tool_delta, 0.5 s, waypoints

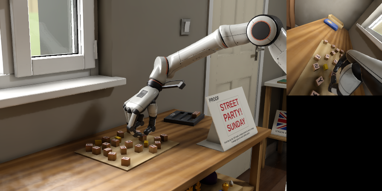R 0 437 1252, 1 100 0, -77 0 -64, 3, tips 24 48 155, 25 83 157, 10 62 92, -14 58 82, -30 58 74. Base. Camera 1218, 0 21 98, 100 -1 0

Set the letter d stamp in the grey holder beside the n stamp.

R497494497500501522497t501513494i502488494m500501497r499503497l499502497 B500500500
